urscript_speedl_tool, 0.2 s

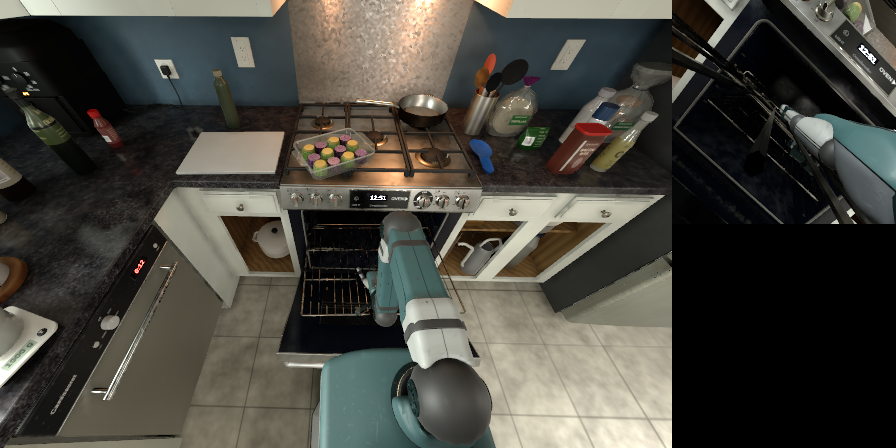R 141 964 489, -2 90 43, -3 -43 90, 0, tips 62 97 79, 23 47 56, 5 45 54. Base. Head 0 50. Camera 1539, 0 77 64, 100 0 0

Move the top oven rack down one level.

speedl(in_tool([0.000, -0.004, -0.028, -0.04, -0.01, 0.00]), a=5)
rq_move(255)
set_thumb([0.000, 0.000, 0.000])
set_index([0.000, 0.000, 0.000])
set_middle([0.000, 0.000, 0.000])
set_base([0.000, 0.000, 0.00])
set_head([0.00, 0.00])
